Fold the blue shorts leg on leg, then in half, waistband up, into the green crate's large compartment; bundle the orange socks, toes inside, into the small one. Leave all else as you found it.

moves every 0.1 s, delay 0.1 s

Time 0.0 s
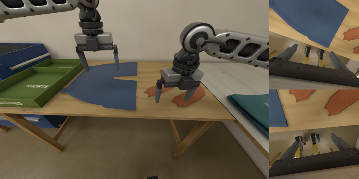C538 R535565318500600500600500509110e603521295 L465543341500600500600500509110e413499292 E495539

hold
E510499
E536496
E569492
E597489
E608488
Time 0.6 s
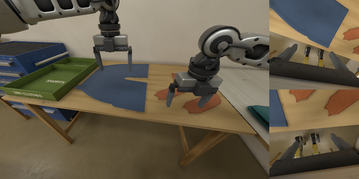C537 R549565310500600500600500491110e612522276 L484544345500600500600500491110e424500305 E505538

E598489
E569493
hold
hold
hold
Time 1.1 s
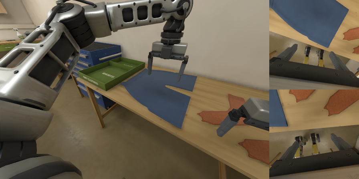C535 R575566282500600500588500452110e619522227 L529544341500600500588500452110e459500328 E528536

hold
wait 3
E493512
E478539
E459571
E446596
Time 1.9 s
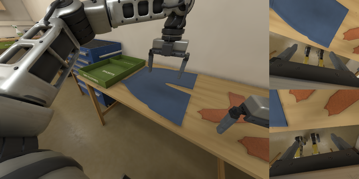C536 R575565283500600500588500453110e619522227 L529544341500600500588500453110e459500328 E528537

E443600
E453583
E471551
hold
hold
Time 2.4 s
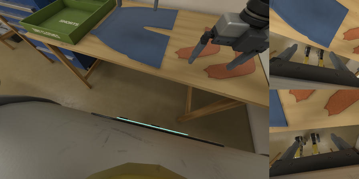C563 R559559308500600500598500478110e617515266 L499537351500600500598500478110e435493320 E512564

hold
hold
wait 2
E498496
E490476
E476446
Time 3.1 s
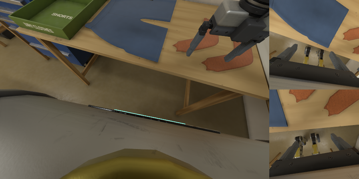C565 R557558310500600500598500480110e616515269 L497537352500600500598500480110e433493319 E511565

E464419
E459409
E465422
hold
hold
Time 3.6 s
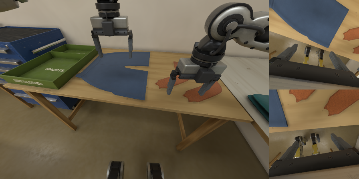C542 R544564314500600500600500497110e609520284 L477542345500600500600500497110e420498302 E501543

hold
hold
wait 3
B500500501
B500500505
B500500513
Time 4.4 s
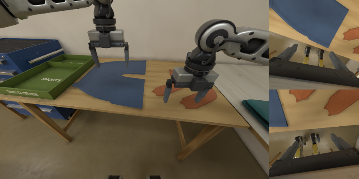C539 R543564314500600500600500499110e608521286 L475543344500600500600500499110e419499299 E500540

B500500522
L499500500 B500500530
R499500500 B500500538
B500500545
L499500500 B500500552
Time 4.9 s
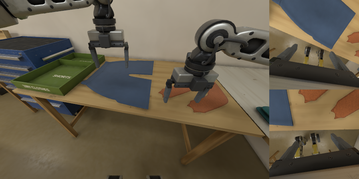C539 R543564314500600500600500499110e608521286 L475543344500600500600500500110e419499299 E500540

B500500559
B500500565
B500500570
B500500574
R499500501 B500500577
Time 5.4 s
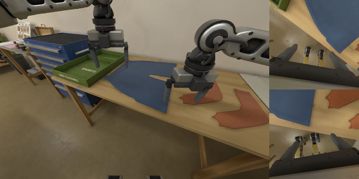C539 R543564314500600500600500499110e608521286 L475543344500600500600500499110e419499299 E500540

B500500580
R500500500 L499500500 B500500582
B500500584
B500500584
B500500583
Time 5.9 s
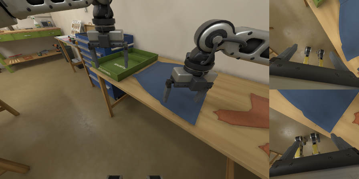C539 R542564314500600500600500499110e606521289 L474543344500600500600500500110e416499297 E500540

B500500582
B500500580
B500500576
B500500572
B500500568
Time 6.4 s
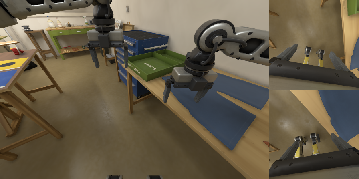C539 R542564314500600500600500499110e606521289 L474543344500600500600500499110e416499297 E500540

B500500563
L501500500 B500500556
B500500549
B500500542
B500500535
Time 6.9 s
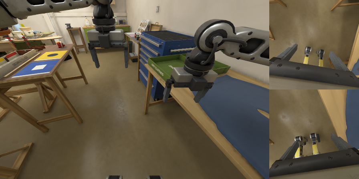C539 R542564314500600500600500499110e608521286 L475543344500600500600500499110e419499299 E500540

B500500528
R501500499 L501500500 B500500519
B500500510
B502500503
L501500500 B511500500
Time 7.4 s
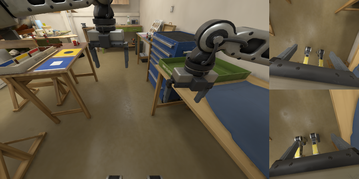C539 R543564314500600500600500499110e608521286 L475543344500600500600500499110e419499299 E500540

B524500500
B537500500
B547500500
B556500500
B561500500
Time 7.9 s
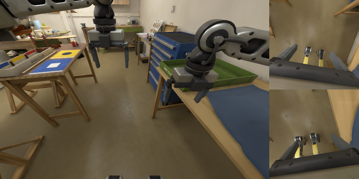C539 R543564314500600500600500499110e608521286 L475543344500600500600500499110e419499300 E500540

B564500500
B563500500
B559500500
B552500500
B544500500
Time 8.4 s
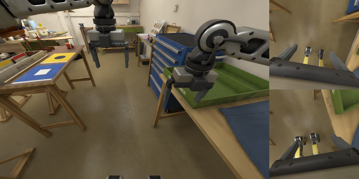C540 R543564314500600500600500499110e608521288 L475543344500600500600500499110e419499302 E500540

B533500500
B520500500
B508500500
B501500496
B499500489
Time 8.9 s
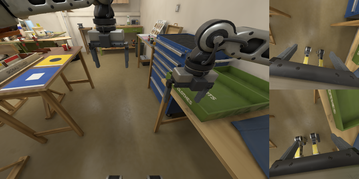C540 R543564314500600500600500499110e608521285 L475543344500600500600500499110e419499299 E500540

B499500481
B500500473
R501500500 B500500466
L501500500 B501500459
B501500452
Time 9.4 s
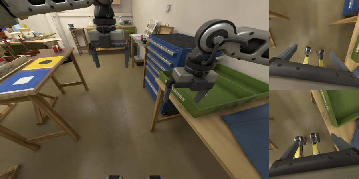C539 R543564314500600500600500499110e608521285 L475543344500600500600500499110e419499299 E500540

B500500446
R501500500 B500500440
B500500435
B500500430
L501500500 B500500426
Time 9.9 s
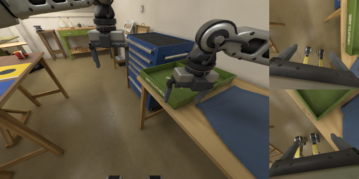C539 R543564314500600500600500499110e608521285 L475543344500600500600500499110e419499300 E500540

R500500499 B500500423
B500500420
B500500418
B500500416
B500500416
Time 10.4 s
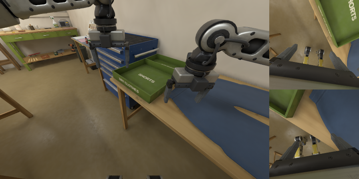C539 R543564314500600500600500499110e610521282 L476543344500600500600500499110e422499302 E500540

B500500416
B500500416
B500500417
B500500420
B500500423
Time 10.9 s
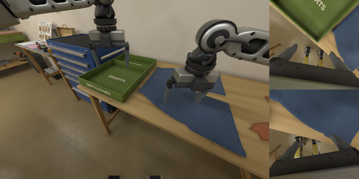C539 R543564314500600500600500499110e610521282 L475543344500600500600500499110e422499302 E500540

B500500426
B500500430
B500500435
B500500440
L499500500 B500500446
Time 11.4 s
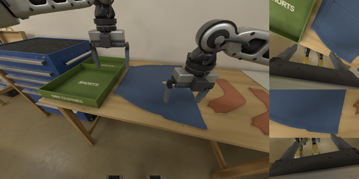C539 R543564314500600500600500499110e608521285 L475543344500600500600500499110e419499300 E500540

B500500452
B500500459
B500500466
B500500473
R499500501 L499500500 B500500480
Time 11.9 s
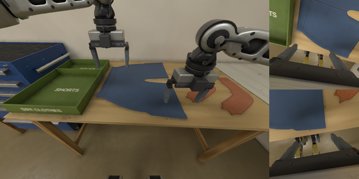C539 R543564314500600500600500499110e608521285 L475543344500600500600500499110e419499299 E500540

B500500488
L499500500
hold
hold
hold
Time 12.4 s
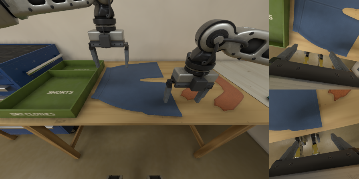C539 R543564314500600500600500499110e608521285 L475543344500600500600500499110e419499299 E500540

hold
R500501501500503500500 L498503501500497500500
R501503501500506500495 L495506501500493500495
R501504502500509500500 L493508502500491500500
R501504502500510500496 L493509503500490500496
R501505502500511500500 L493510503500489500500
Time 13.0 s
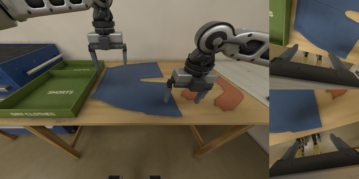C539 R543565315500600500600500492105e608522285 L473545344500600500600500508105e418500299 E500540

R502505503500512500496 L491511503500488500496
R502505503500513500500 L490512503500487500500
R502506503500514500495 L490513503500486500495
R502507503500515500500 L490513503500485500500
R502507504500515500495 L488514503500484500495
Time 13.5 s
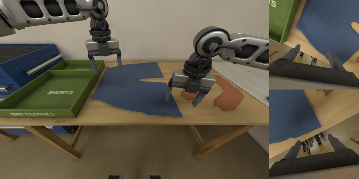C539 R544568316500600500595500469092e609523285 L469551346500600500595500530092e414502299 E500540

R502507504500516500500 L488515504500484500500
R502507504500517500495 L488515504500483500495
R502507504500517500500 L487515504500482500500
R502507504500517500494 L487516504500482500495e493502497
R502508504500518500500 L487516504500482500500
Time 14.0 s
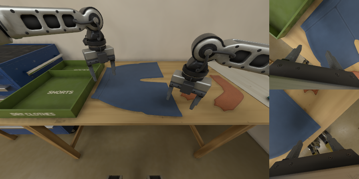C539 R545572318500600500581500442082e609524285 L462559348500600500581500558082e410505298 E500540

R502508504500518500495e501499499 L487516504500482500494
R502508504500518500500 L487516504500482500500
R502507504501518500495 L487516504500482500495
R502507503500517500500 L487516504500482500500
R502507503500517500495 L487516504500483500495
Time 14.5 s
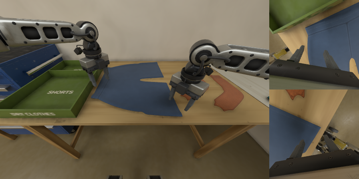C539 R546576320500600500557500418066e609525285 L455568350500600500557500582066e406508297 E500540

R502507504500517500500 L488515504500483500500
R502507504500516500496 L489514504500484500496
R502507503500515500500 L489514504500485500500
R502506503500514500496 L489513503501485500496
R502506503500513500500 L490512503501486500500
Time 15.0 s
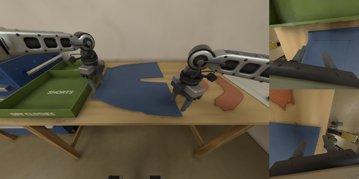C539 R547580322500600500530500405057e609526285 L449576352500600499529500596057e403511297 E500540

R501505503500512500497 L491511503500488500500
R501505503500511500500 L492510503500489500500
R501504502500510500500 L493509502500490500495
R501504501500509500500 L493508502500491500500
R501503502501507500500 L494507502500492500500
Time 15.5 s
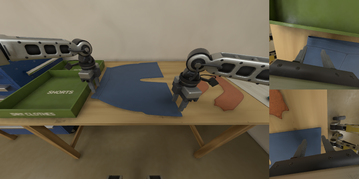C539 R548583324500600500508500400050e609528285 L444582353500600500507500600048e402514296 E500540

R501502501501504500500 L497504501
R500500500500502500497
R500500500500500500497
hold
R500500500500500500500
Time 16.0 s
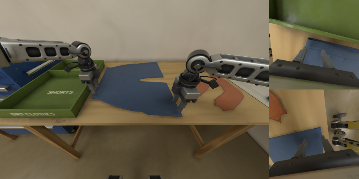C539 R548584324500600500501500400047e609528285 L443583354500600500499500600048e401515296 E500540

hold
hold
R500503500 L500503500
R500507500 L499507500
R500511500 L499511500e502501502
R500512500 L499512499
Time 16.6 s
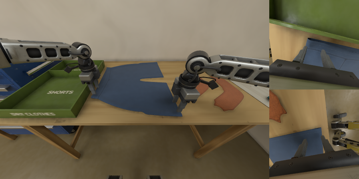C539 R548585324500600500501500400047e609529285 L442585354500600500500500600048e401515297 E500540

R500513500 L500512500
R500512501 L499513500
R500511501 L499511500
R500508500 L500509499
R500505500
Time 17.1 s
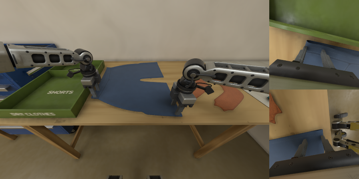C539 R548591324500600500501500400047e609531285 L442591354500600500500500600048e401517297 E500540

hold
hold
hold
R500501500 L500502500
R500502500 L499503500
R500502500
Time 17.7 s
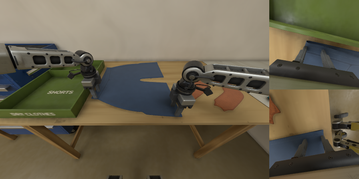C539 R548593324500600500501500400047e609532286 L442592354500600500500500600048e401518297 E500540

hold
hold
R500501500 L500502500
R500502500e500498501
R500502500e499498501 L500502500
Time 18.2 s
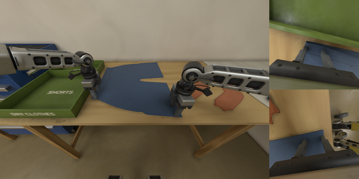C539 R548594324500600500501500400047e609532286 L442594354500600500500500600048e401518297 E500540

Re500499500
hold
hold
R500501500 L500502500
R500502500 L500503500
R500502500
R500502500
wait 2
R500503500 L500503500
R500504500 L500504500
L500505500
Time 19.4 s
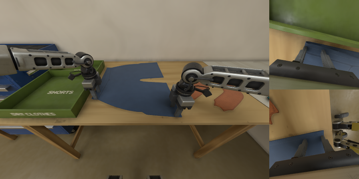C539 R548594324500600501501501400047e609532286 L442594354500600500500500600048e401518298 E500540

hold
hold
R500503500 L500503500
R500502500499500500495 L500502500499499500495
hold
L500502500500500500500
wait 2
